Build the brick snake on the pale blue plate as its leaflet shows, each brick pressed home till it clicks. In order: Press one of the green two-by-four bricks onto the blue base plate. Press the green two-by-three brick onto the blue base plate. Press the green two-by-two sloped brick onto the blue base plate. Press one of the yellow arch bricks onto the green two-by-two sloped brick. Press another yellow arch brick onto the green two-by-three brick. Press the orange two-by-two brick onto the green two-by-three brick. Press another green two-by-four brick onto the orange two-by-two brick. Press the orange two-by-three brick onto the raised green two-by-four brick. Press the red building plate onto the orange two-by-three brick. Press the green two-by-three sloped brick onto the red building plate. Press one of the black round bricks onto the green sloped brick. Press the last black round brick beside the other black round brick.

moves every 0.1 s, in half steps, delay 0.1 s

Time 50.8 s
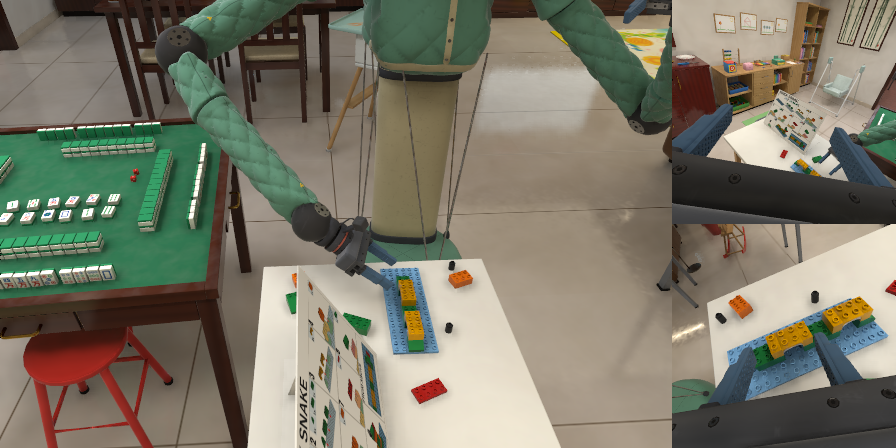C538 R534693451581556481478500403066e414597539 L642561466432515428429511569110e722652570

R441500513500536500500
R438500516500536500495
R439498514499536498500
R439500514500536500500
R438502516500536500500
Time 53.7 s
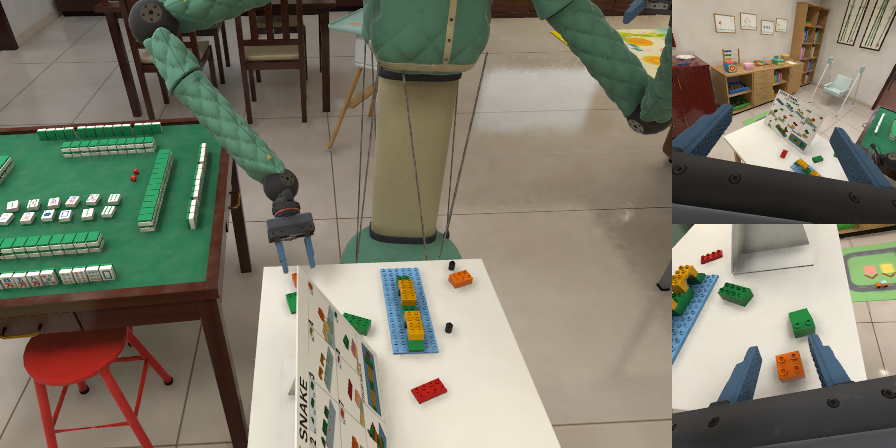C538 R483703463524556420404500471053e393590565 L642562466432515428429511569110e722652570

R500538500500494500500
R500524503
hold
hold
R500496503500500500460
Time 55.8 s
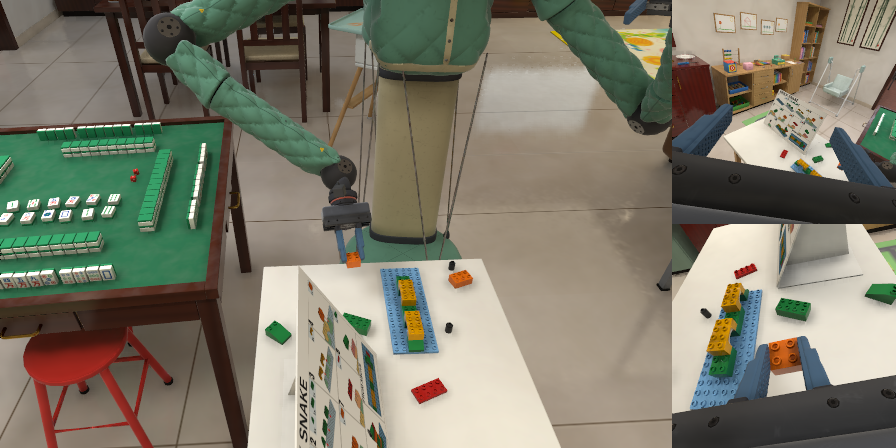C538 R517692460514556418401500483031e407593544 L643562465432515428429511569110e722652570

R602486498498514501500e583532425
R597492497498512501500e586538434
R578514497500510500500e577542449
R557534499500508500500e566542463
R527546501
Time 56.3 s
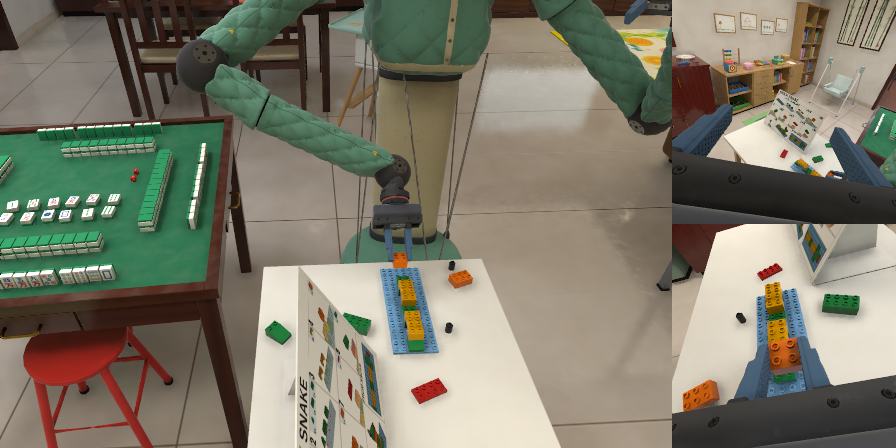C538 R542693459504556417400500495031e429602526 L643562465432515428429511569110e722652570

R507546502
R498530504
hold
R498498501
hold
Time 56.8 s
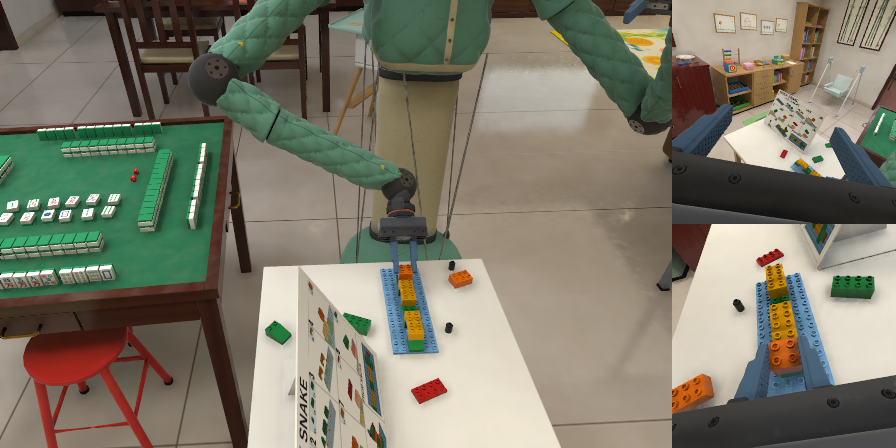C538 R544701459503556417400500496031e434609525 L643562466432515428429511569110e722652570

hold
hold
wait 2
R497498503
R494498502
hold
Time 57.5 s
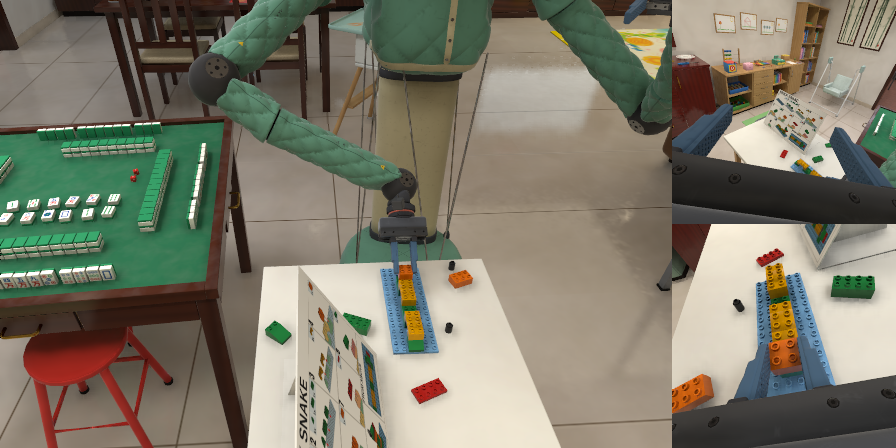C538 R544701459503556417400500496031e434609525 L643562466432515428429511569110e722652570

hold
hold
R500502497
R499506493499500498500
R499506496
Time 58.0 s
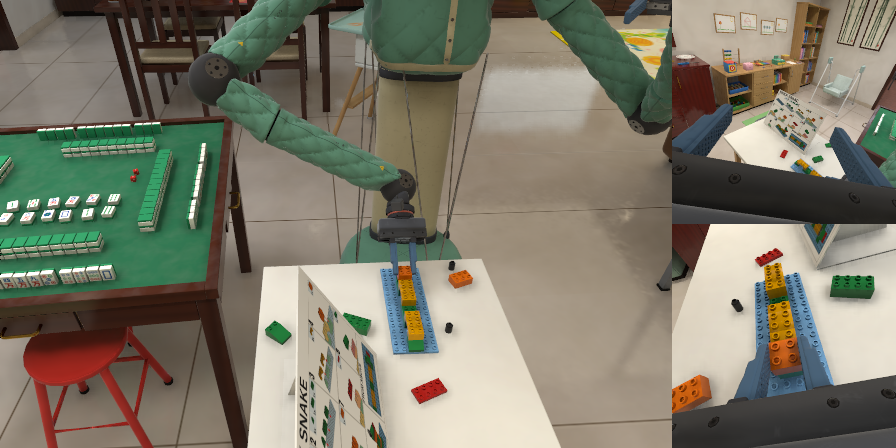C538 R544702458503556417400500496031e434609525 L643562466432515428429511569110e722652570

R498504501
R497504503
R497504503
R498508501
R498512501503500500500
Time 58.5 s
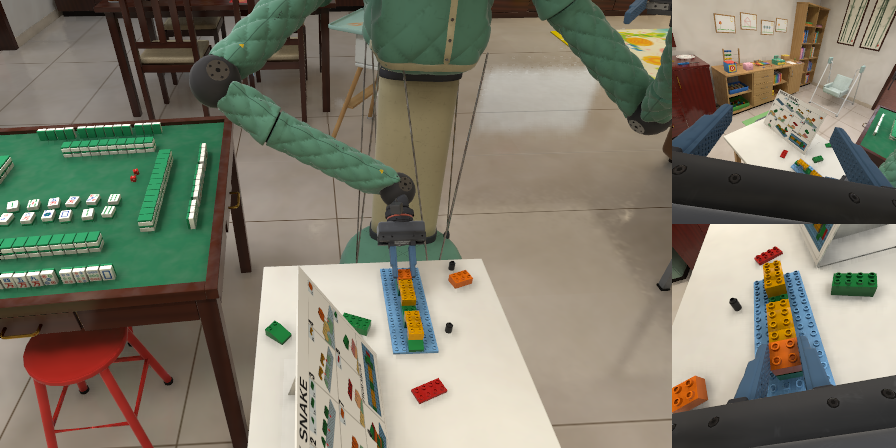C538 R544703458504555417400500496031e435610525 L643562466432515428429511569110e722652570

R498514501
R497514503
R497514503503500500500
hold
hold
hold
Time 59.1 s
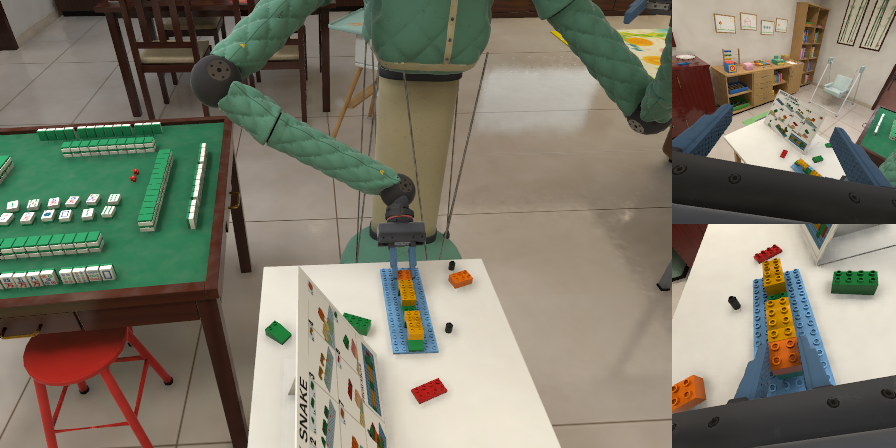C538 R544704458503556417400500496031e435611525 L643562466432515428429511569110e722652570

R497506503
R497500503500500500511
R497498503
hold
hold
R498490501
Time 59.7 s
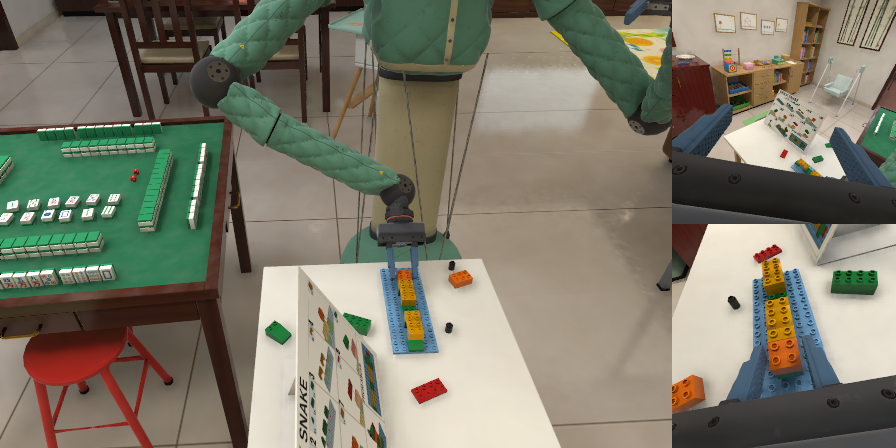C538 R544704458503556417400500496042e435611525 L643562465432515428429511569110e722652570

R497466500500502500500
R488444492500506500513e494466490
R462448467504514499500
R436464442507524499513
R421484428507532499500
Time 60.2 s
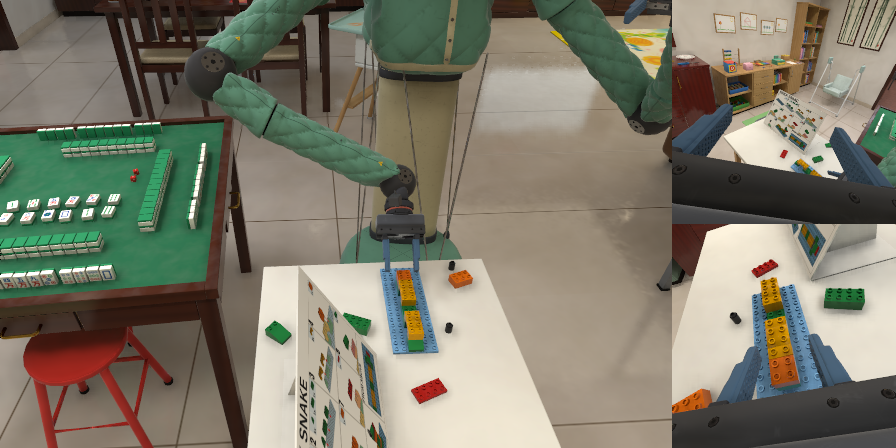C538 R540696454499557418400500501055e432605525 L643562466432515428429511569110e722652570

R416496424507534499512
R417506426509534498500
R422510432509530498504e514498488
R443522451504524499500e518504487
R462532470503516500500e521516491
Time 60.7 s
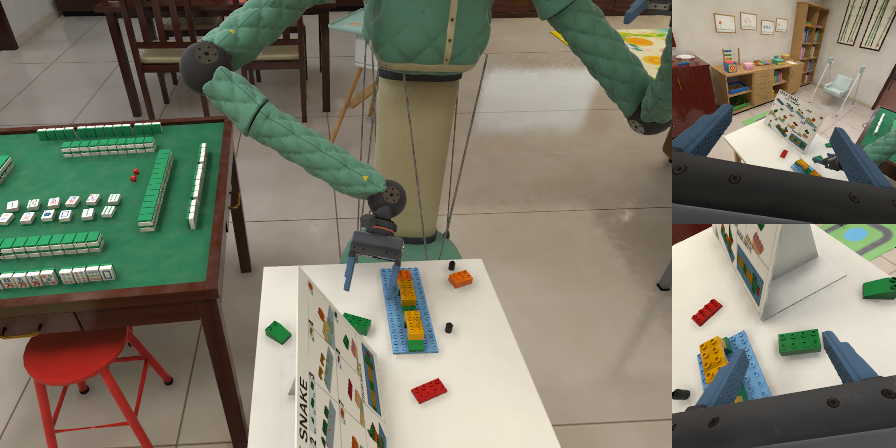C538 R519696435477563426405500530084e431602524 L643562465432515428429511569110e722652570

R483524488
hold
R500498503
hold
hold
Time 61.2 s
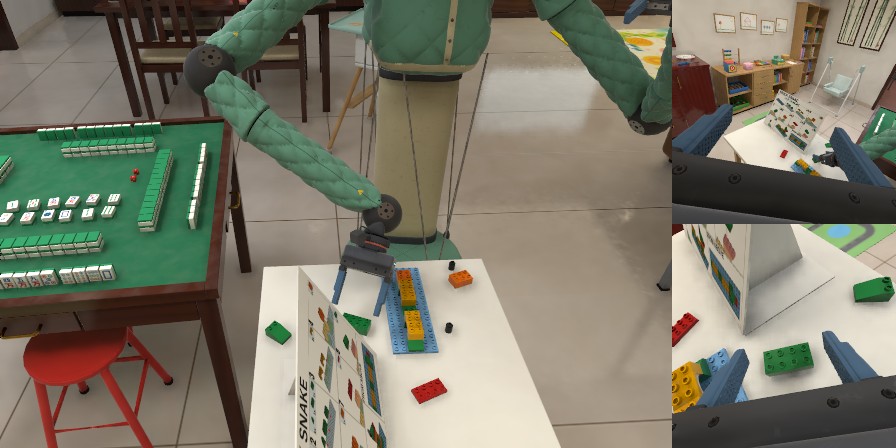C538 R514701430472564429407500537084e433604524 L643562466432515428429511569110e722652570

hold
hold
R500498503
hold
R500498503
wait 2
R498516494500500500497
R497536487500498500492
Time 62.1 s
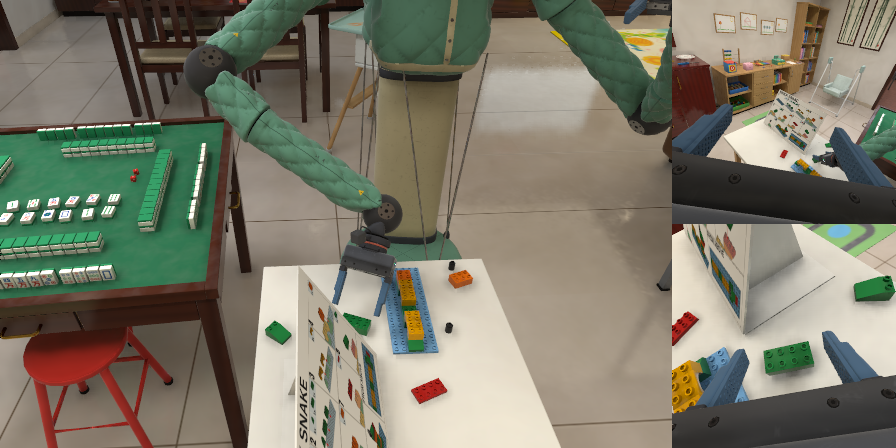C538 R514701430472564429407500537084e433604523 L643562466432515428429511569110e722652570

R497544490
R495540497
R497522500
hold
R500496503
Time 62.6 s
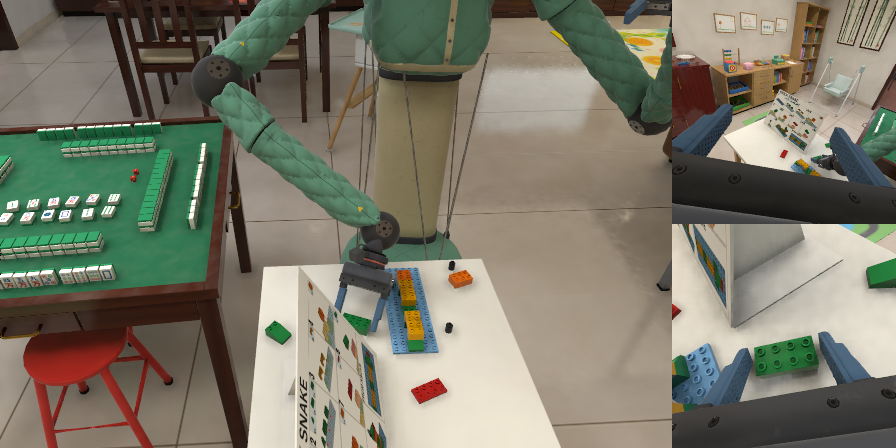C538 R514711428472564428407500536076e437609523 L643562465432515428429511569110e722652570

R500498503500498497460
R500498503500498497460
R497498503500500500460
R498498501500500500490
R500492503500500500490
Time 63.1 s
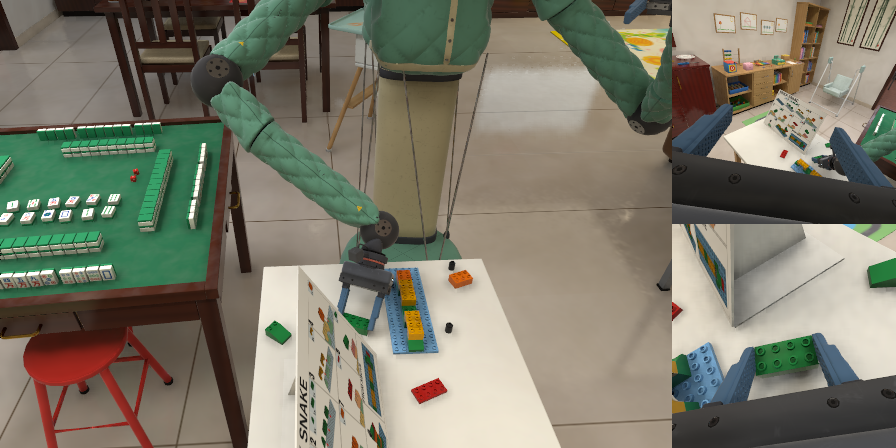C538 R514711428473564428406500535062e436609524 L643562466432515428429511569110e722652570

R502468506500500500490
R509442511500498500500
R526432528500490500500e488464495
R544432547500482500500
R560444562500476500500
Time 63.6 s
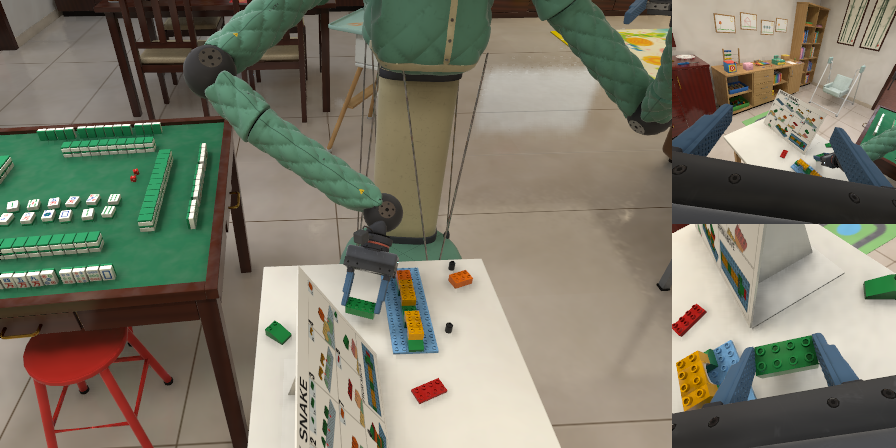C538 R518699432477564427405500530062e433604524 L643562466432515428429511569110e722652570

R569454570500472500500
R571466573500472500500
R571472573500472500500
R566488570500474500500e511498491
R560506562499476498500e515506490
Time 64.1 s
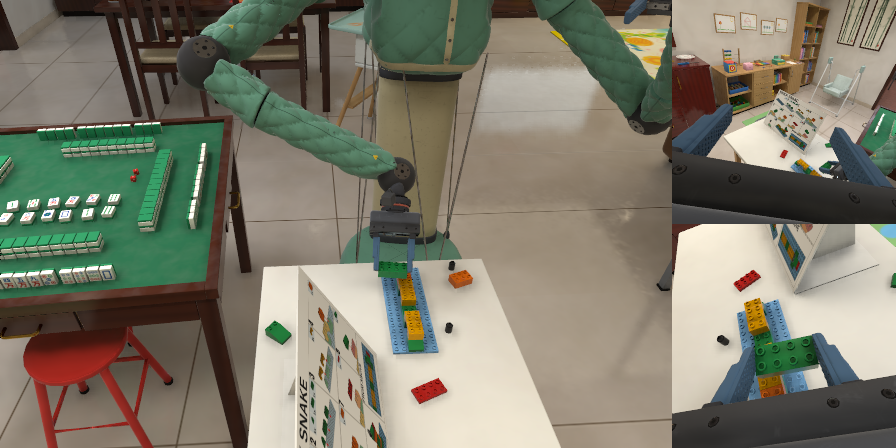C538 R537689451496565424400500505062e430599524 L643562466432515428429511569110e722652570

R536528537499486498500
R514542517500494500500
R502528506
hold
hold
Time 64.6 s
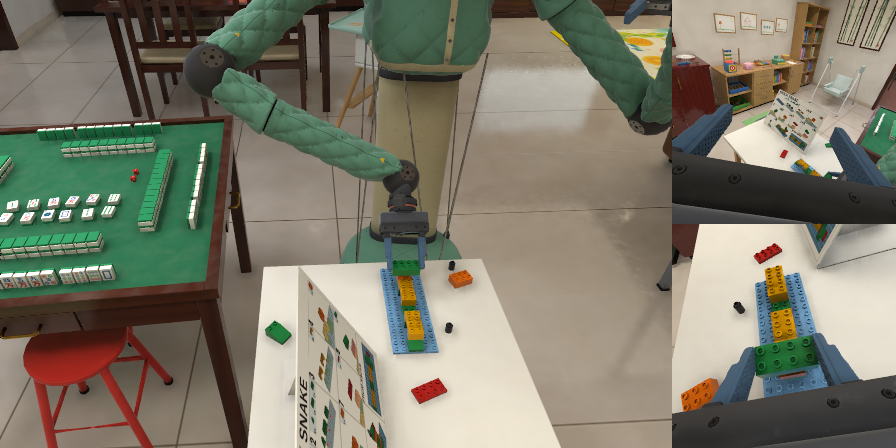C538 R544697458503564423400500496062e433603523 L643562465432515428429511569110e722652570

hold
hold
R498502501
R497506500
R497506500
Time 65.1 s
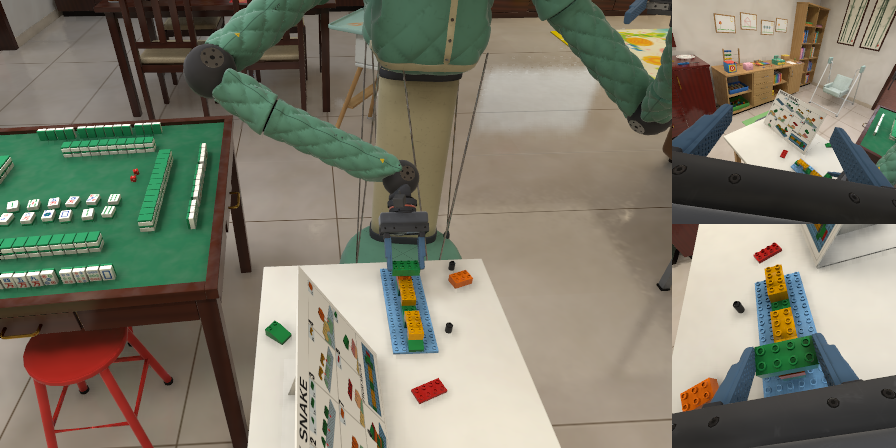C538 R544697458503564423400500496062e433603523 L643562466432515428429511569110e722652570

R498504501499498498500
R498502504
R497500503500500500500
R498500501
R498502501
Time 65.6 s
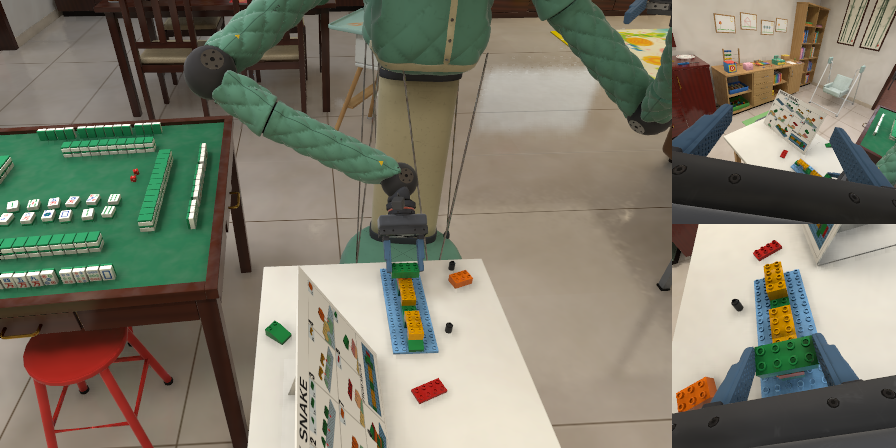C538 R544699457504564423400500496062e433604524 L643562466432515428429511569110e722652570

R498506501
R498512501502500499500
R498516501503500500500
R497516500503500500500
hold
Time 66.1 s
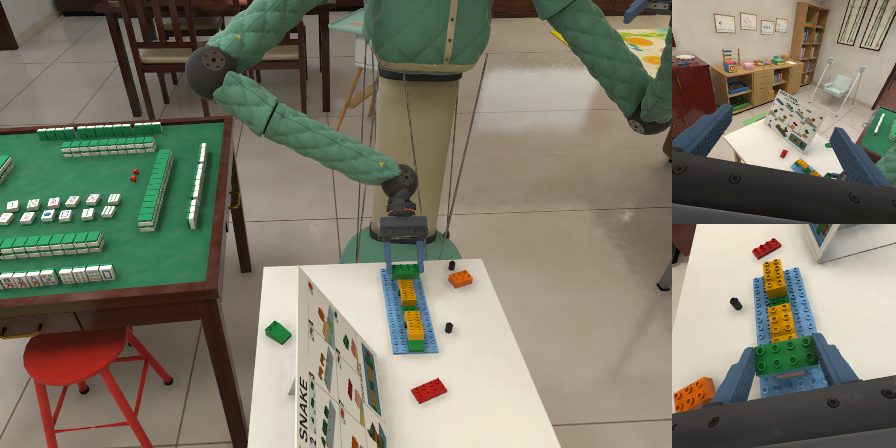C538 R544700457504564423400500496062e434605524 L643562466432515428429511569110e722652570

hold
R498508501
R498502501500500500511
R498500501
hold
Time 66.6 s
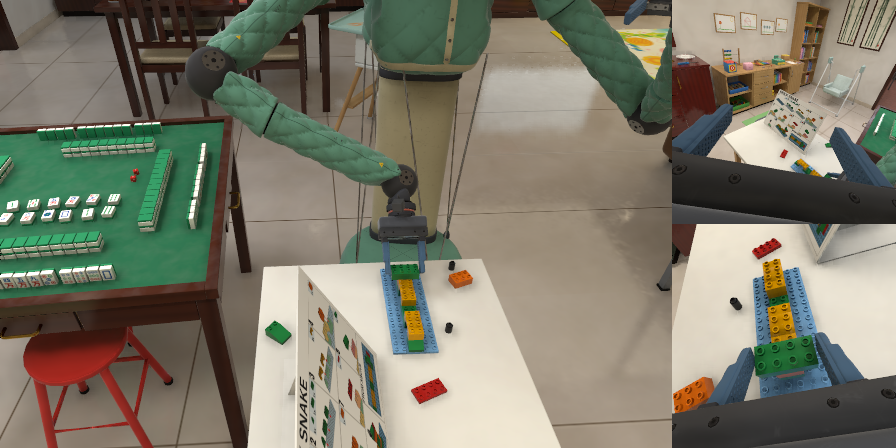C538 R544700457503564423400500496073e433605524 L643562465432515428429511569110e722652570

hold
R499490506
R498472504
R504452502497500500500
R525448502489494499500
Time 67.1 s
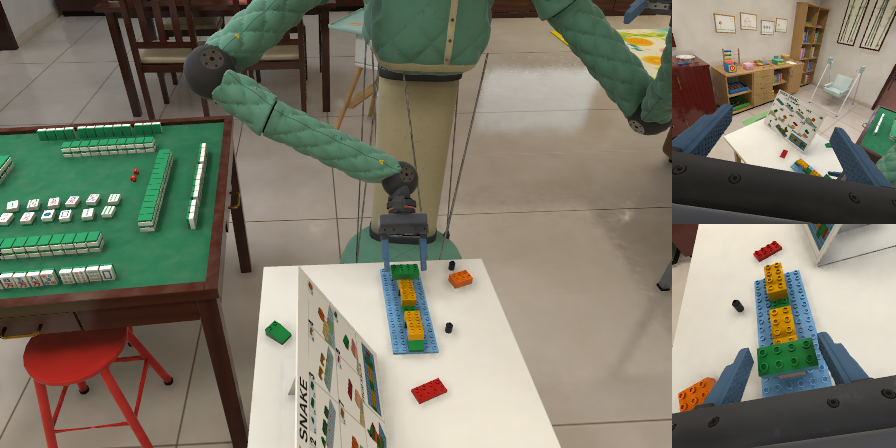C538 R544696457503564423400500496073e433604524 L643562466432515428429511569110e722652570

R548460507479488497497
R560480510473484496500e533524486
R570496512473482496500
R582508515483478498500
R588516518496476501500
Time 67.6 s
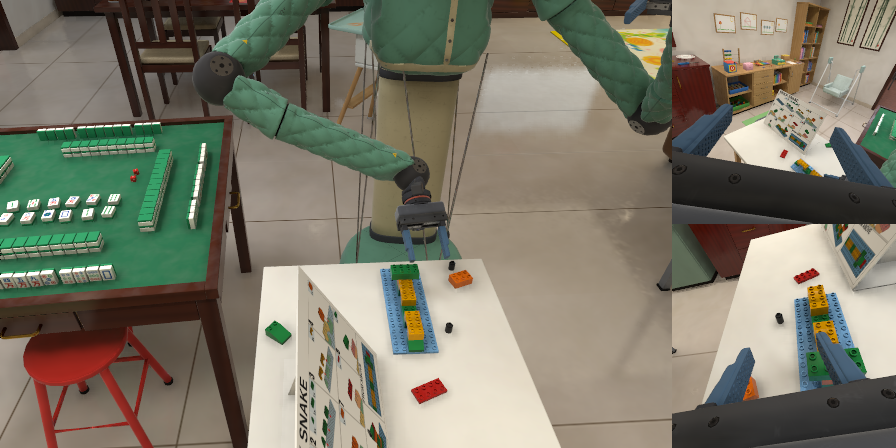C538 R560690459515548414402501483070e438607521 L643562466432515428429511569110e722652570

R589520519507476502500e560502466
R576526520517480504500
R554532515517486504497
R527538511510492502497
R511524507506496501497
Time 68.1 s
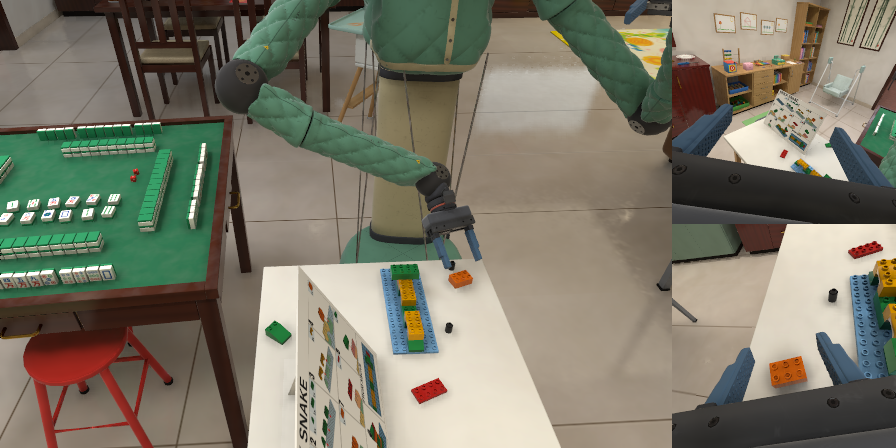C538 R579698463528556422406500466070e452608514 L643562466432515428429511569110e722652570

hold
hold
hold
hold
hold
